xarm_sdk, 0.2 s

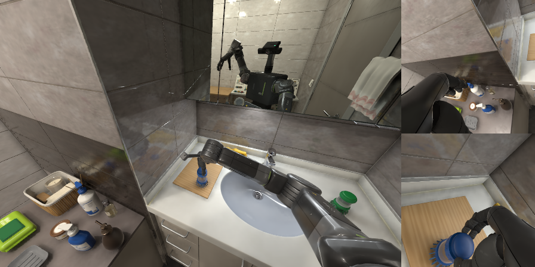R 535 -190 111, 0 0 -100, 99 -15 0, 40, tips 16 17 125, 24 72 126, 6 71 126, -10 42 56, -22 42 51. L 275 246 479, 0 0 -100, -100 0 0, 96, tips 15 12 123, 21 -106 124, 4 -106 125, -13 -107 122, -28 -104 102. Base. Head -18 31. Camera 80 -28 615, 81 -27 -52, -32 -95 0
right.set_servo_cartesian([535.0, -190.3, 111.4, -179.9, 0.2, 81.2])
right.set_gripper_position(351)
right.move_thumb(15.7, 17.2, 124.6)
right.move_index(24.3, 72.4, 125.8)
right.move_middle(6.4, 71.3, 125.9)
right.move_ring(-10.0, 42.2, 56.0)
right.move_little(-21.9, 41.8, 51.0)
left.set_servo_cartesian([275.3, 245.8, 479.1, 179.9, -0.2, -89.9])
left.set_gripper_position(850)
left.move_thumb(15.0, 12.0, 123.1)
left.move_index(21.1, -105.7, 124.2)
left.move_middle(4.0, -106.2, 125.3)
left.move_ring(-12.6, -106.9, 121.5)
left.move_little(-28.2, -104.4, 102.2)
base.move(0.0, 0.0, 0.0)
head.move(-18.4, 30.8)

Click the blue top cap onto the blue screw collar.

right.set_servo_cartesian([535.0, -190.0, 114.8, -179.9, 0.2, 80.7])
right.set_gripper_position(376)
right.move_thumb(15.7, 16.9, 124.6)
right.move_index(24.1, 73.8, 125.7)
right.move_middle(6.4, 74.2, 125.9)
right.move_ring(-10.5, 41.7, 56.6)
right.move_little(-21.2, 41.0, 51.6)
left.set_servo_cartesian([275.4, 245.9, 479.1, 180.0, -0.2, -89.9])
head.move(-18.2, 30.8)
